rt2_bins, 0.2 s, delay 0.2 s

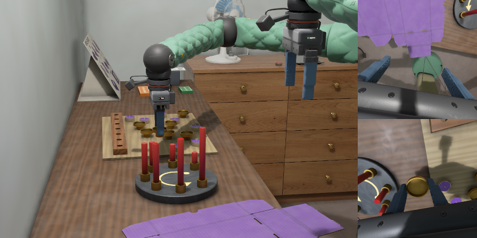R 790 -130 107, 0 0 -100, 7 -100 0, 44. L 517 294 324, 0 0 -100, 0 -100 0, 110. Base. Camera 843 1270 548, -8 -96 -28, -100 8 0

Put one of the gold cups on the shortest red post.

0 105 158 134 128 128 128 172 128 128 128 128 128 128 0 128 128 128
